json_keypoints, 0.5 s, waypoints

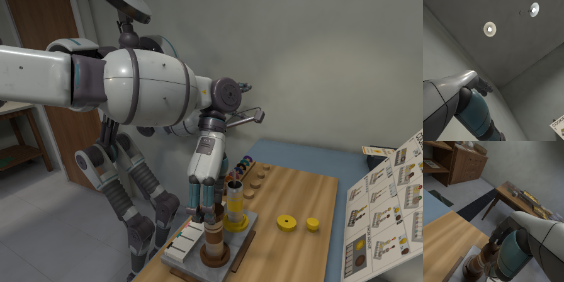R 646 -318 188, 0 -1 -100, 10 -100 1, 44, tips 21 25 153, 34 90 155, 9 89 154. L 477 313 249, 100 -1 -2, -2 9 -100, 119, tips 21 14 152, 30 -130 154, 6 -130 154. Base. Camera 876 -690 543, -47 79 -40, 87 49 -5
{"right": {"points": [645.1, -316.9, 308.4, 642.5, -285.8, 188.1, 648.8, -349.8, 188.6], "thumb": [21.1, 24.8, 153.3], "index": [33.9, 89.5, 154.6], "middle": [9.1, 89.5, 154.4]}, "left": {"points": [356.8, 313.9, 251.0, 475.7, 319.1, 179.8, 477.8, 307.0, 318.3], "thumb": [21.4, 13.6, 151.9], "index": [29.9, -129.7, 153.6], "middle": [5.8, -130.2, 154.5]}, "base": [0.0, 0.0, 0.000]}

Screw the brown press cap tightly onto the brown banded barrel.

{"right": {"points": [645.4, -317.1, 308.5, 641.3, -283.9, 188.4, 650.8, -351.3, 188.7], "thumb": [21.2, 21.9, 153.4], "index": [34.0, 90.8, 154.6], "middle": [9.3, 90.9, 154.4]}, "left": {"points": [357.1, 313.9, 250.9, 475.9, 319.1, 179.7, 478.1, 307.0, 318.2], "thumb": [21.4, 13.5, 151.9], "index": [29.9, -129.6, 153.6], "middle": [5.8, -130.1, 154.5]}, "base": [0.1, 0.0, 0.000]}
